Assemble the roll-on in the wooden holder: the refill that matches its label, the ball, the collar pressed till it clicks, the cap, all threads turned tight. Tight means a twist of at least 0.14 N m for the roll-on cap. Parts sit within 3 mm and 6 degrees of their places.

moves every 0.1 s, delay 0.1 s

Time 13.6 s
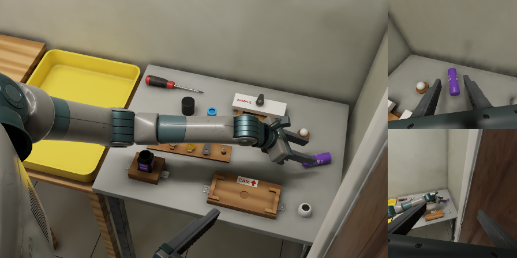C554 R519653313547552571579509440128e462622184 L585802454576563517522500403056e450755444

hold
hold
hold
hold
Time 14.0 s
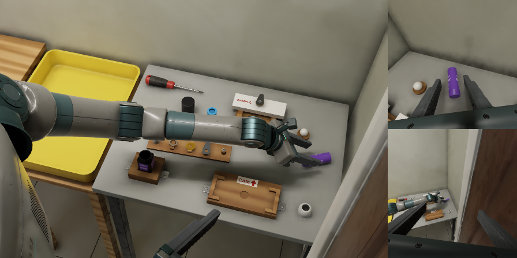C554 R519653313547552571579509440128e462622184 L588805454575564518524500403056e452753444

hold
L500499500
L500499499
hold
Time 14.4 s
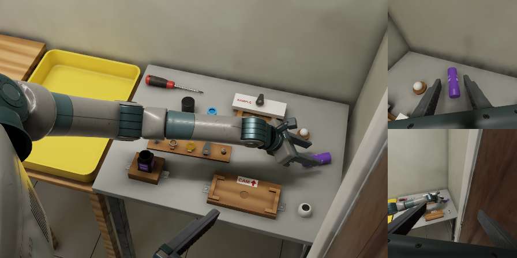C554 R519653313547552571579509440128e462622184 L588805454575564518523500403056e452753444

hold
hold
L503506502
L508513503
L513519504
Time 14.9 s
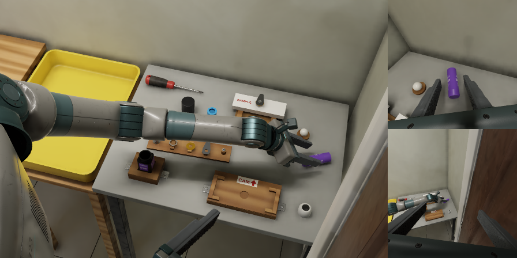C554 R518653313547552571579509440128e462622184 L588806454575564518523500403056e454753443

L513519503
L511516502
L508511502
L504506502
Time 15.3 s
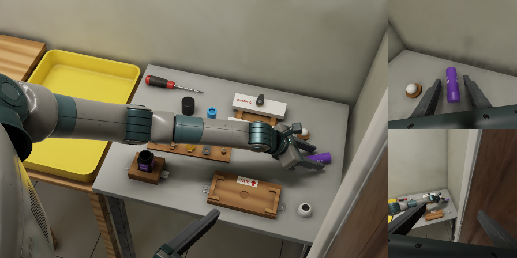C554 R519653313547552571579509440128e462622184 L593812455575564518523499403056e459752440

hold
hold
L499498500500500500470
hold
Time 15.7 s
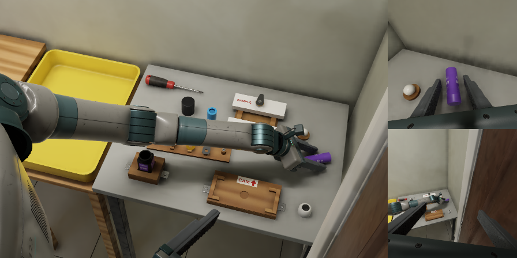C554 R519653313547552571579509440128e462622184 L594814455575564518523500403056e460752439

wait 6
L499499501
hold
hold
hold
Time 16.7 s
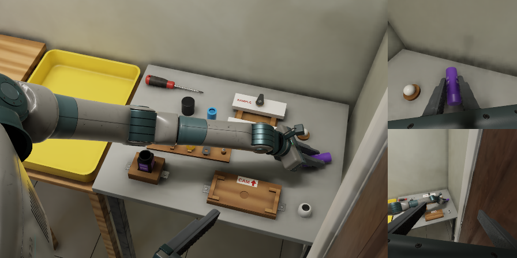C554 R519653313547552571579509440128e462622184 L594814456575564518523500403029e460751439

L494490497500503500500
L487480494500506500500
L471473492500511500500
L456473491500514500500e453495546
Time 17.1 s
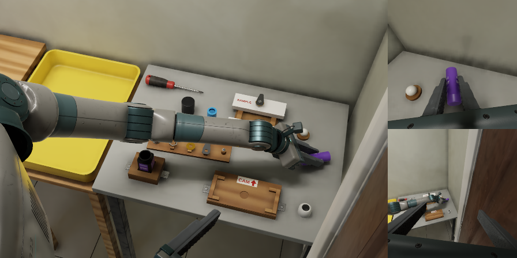C554 R519653313547552571580509440128e462622184 L592810454575564515520500402029e458752442

L443480493500516500500e443491552
L437486495500517500500
L434494497499517500500
L434500499499517500500
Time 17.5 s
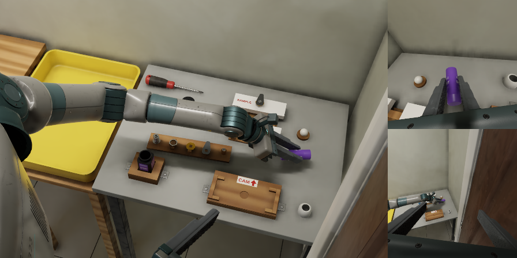C554 R518653313547552571580509440128e462622184 L571803452577564500500501400029e435748461

L435508500499517500500
L439514501499517500500
L450520502499515500500
L463523503499512500500e486475522
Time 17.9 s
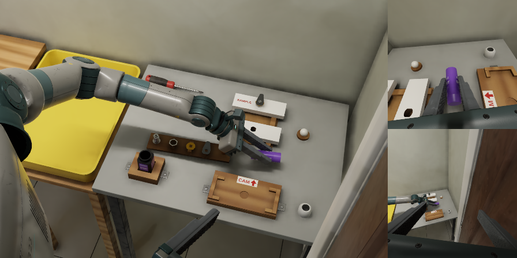C554 R518653313547552571580509440128e462622184 L552806452576564487482500402029e421742471

L479521502500507500500e498484512
L491515502e503492505
L497508500e504498501
Le503500500
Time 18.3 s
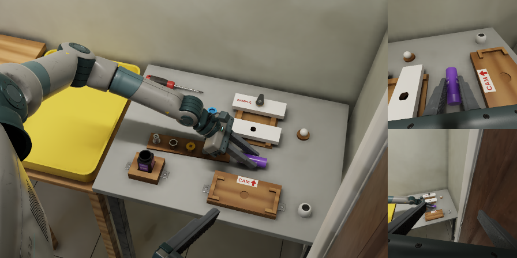C554 R519653313547553571579509440128e462622184 L545813453574564480474500403029e418735477

hold
hold
L499499500
L499499500500501500517
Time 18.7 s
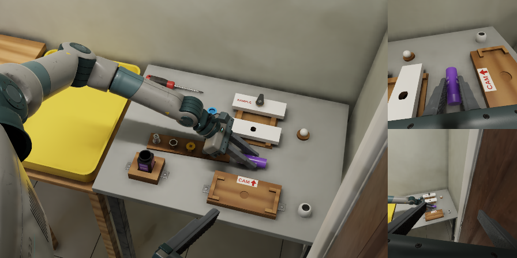C554 R518653313547552571580509440128e462622184 L545814453574564480474500403029e418735477

hold
hold
hold
hold
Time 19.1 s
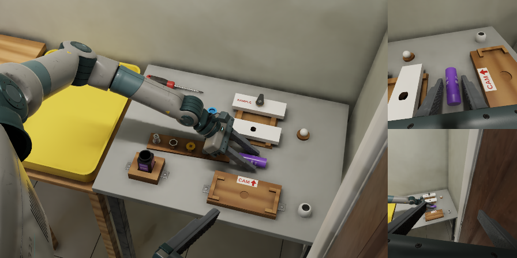C554 R519653313547552571579509440128e462622184 L545814453574564480473500404046e419735478

L499498499501500504500
L500496499502500508500
L502493498504500514503
L504492498505500518500
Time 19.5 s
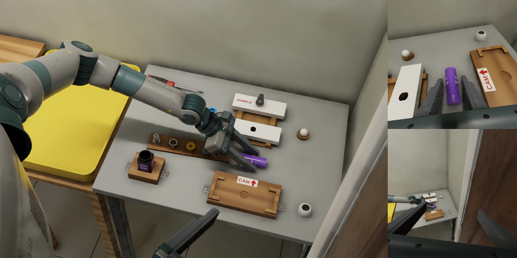C554 R518653313547552571579509440128e462622184 L545813453569570481474500404049e421734478

L505492498506500521500
L506493498506499522500
L507494498507499523500
L507494498507500523503
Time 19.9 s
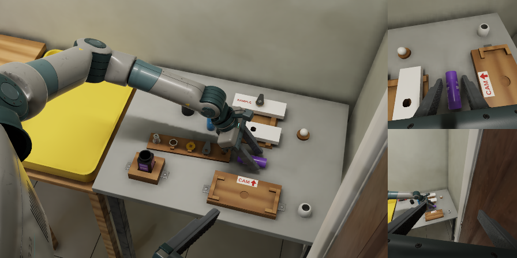C554 R519653313547552571579509440128e462622184 L547811452552584486474500403049e430731477

L507494498507500523500
L507494498506500523500
L507494498506500523500
L507494498506500523500
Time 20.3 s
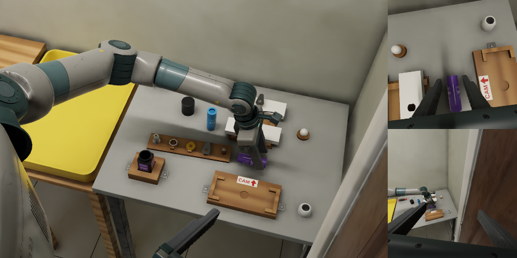C554 R519653313547553571579509440128e462622184 L550810452527596493474500403052e447728472

L507494498507500523500
L507494497507500522503
L507494497507500522500
L507494498506500521500
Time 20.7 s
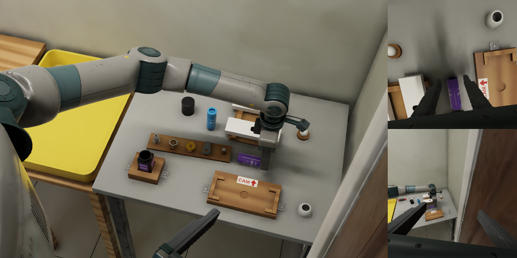C554 R519653313547553571579509440128e462622184 L553808451500600499474500403055e467724461

L506495498505500518500
L503496498504500513500
L501498499503500508500
hold
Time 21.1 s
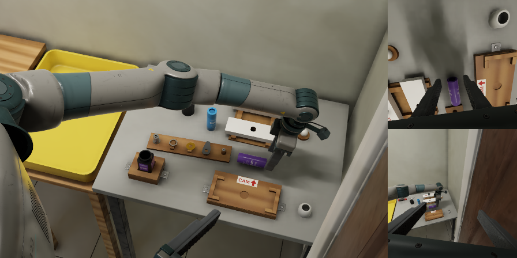C554 R519653313547552571579509440128e461622184 L555807450480598504474499403055e485719445

L498499501
hold
hold
L496510501501499499500
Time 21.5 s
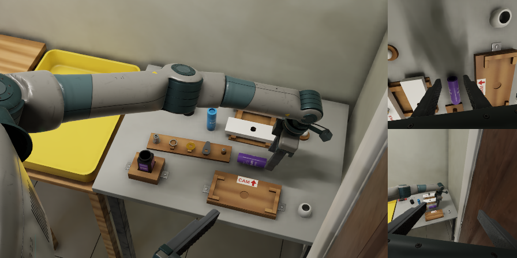C554 R518653313547552571579509440128e461622184 L555807450478597506474500403055e488718441

L494520502
L492525502
L493521502
L495513502
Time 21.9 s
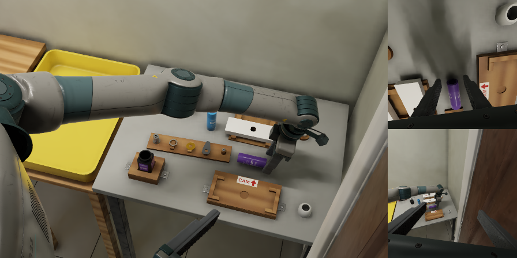C554 R519653313547552571579509440128e461622184 L554814451478597506475500403055e488721439

hold
hold
L499499500500500499471
hold
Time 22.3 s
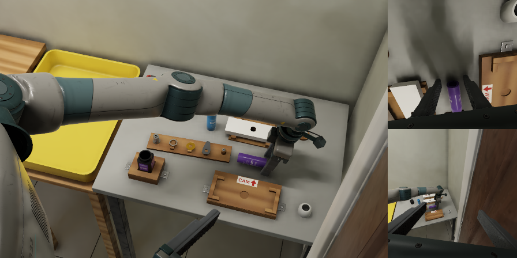C554 R519653313547552571579509440128e461622184 L553816451479597506475501403055e488721438

L498499500
hold
hold
hold
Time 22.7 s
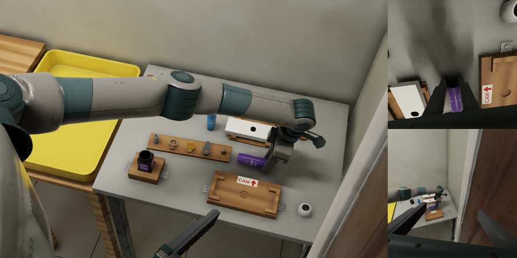C554 R519653313547552571579509440128e461622184 L553816451479598506475501403030e487722439

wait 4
L498489500499501497500
L498479500498502493500
L495467500496502488500
L491462499495502486500
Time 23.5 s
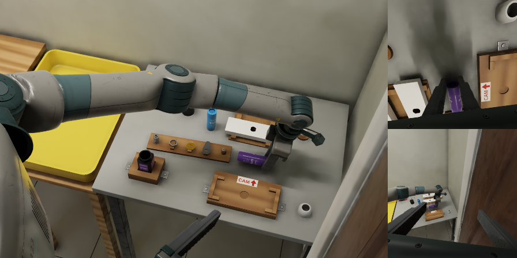C554 R519653313547552571580509440128e462622184 L554812451484599506474502404030e484721445

L486458499494503484500
L481456498494503483500e444496553
L474455497493504482500
L468455497492504480500
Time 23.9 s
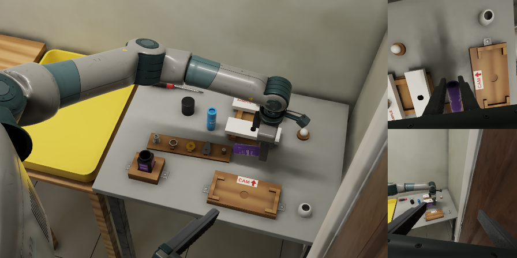C554 R518653313547552571580509440128e462622184 L548796450506600500470502405030e461720469

L462456497492504480500
L457460497491504480500
L454463497491505480500
L452467497491505479500
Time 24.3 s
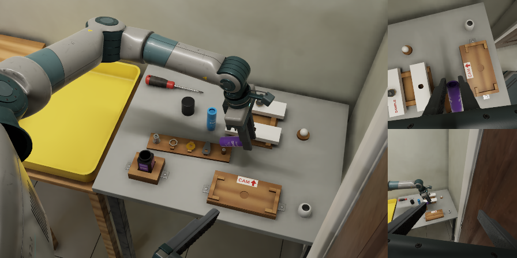C554 R518653313547552571580509440128e462622184 L534782450530595490466501406030e434715485

L451470496491505479500
L449473496491504479500
L448475496491504480500
L447477496490505480500
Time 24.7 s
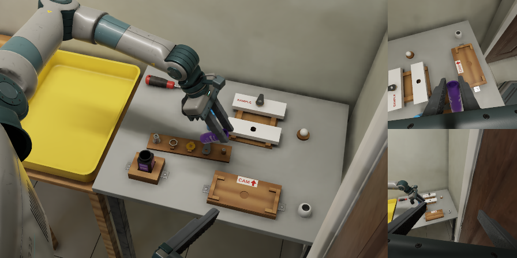C554 R518653313547552571580509440128e462622184 L517773449551583480462501408030e404703493

L446479496490505480500
L445481496490505480500
L444484496490504480500
L443487496490505480500
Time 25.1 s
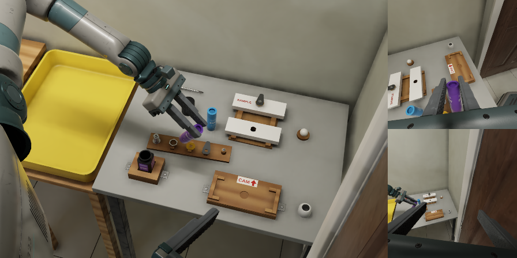C554 R518653313547552571580509440128e462622184 L499767448568566468457501410030e384681495

L443490495490505480500
L442493495489505480500
L443498494489504480500
L445505496489504481500
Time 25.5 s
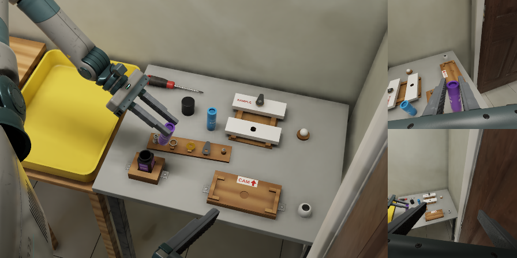C554 R518653313547552571580509440128e462622184 L482765447578547459453501412030e379669494

L451512496490504482500
L464516497491504485500
L478516497493503489500
L490510498
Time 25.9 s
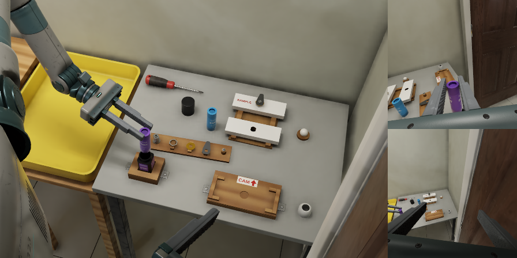C554 R518653313547552571580509440128e462622184 L466769446583526451449501414030e379673494

hold
hold
L500499498
hold
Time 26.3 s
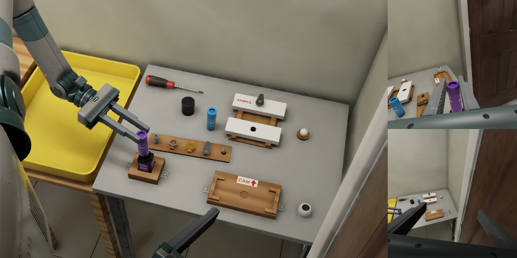C554 R518653313547553571579509440128e462622184 L465771446583522449448500415030e379678494

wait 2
L501499499
hold
L501499499
hold
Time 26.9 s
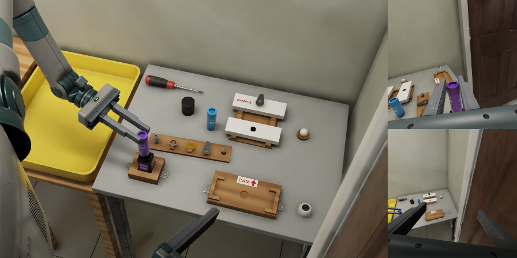C554 R518653313547553571579509440128e462622184 L465771445583522450448500414030e379679494

hold
hold
L500503500
L500508500501500500500
L500511500
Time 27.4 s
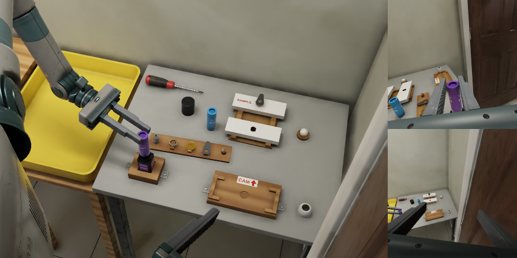C554 R518653313547552571579509440128e462622184 L466773446583522449448501415030e379680494

L500511500
L499508500
hold
hold
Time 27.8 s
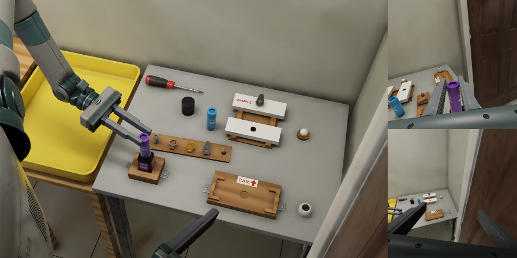C554 R518653313547552571580509440128e462622184 L466774445584521449448502415030e379682494

hold
L499505501
L499504501
L499499501
L499494501
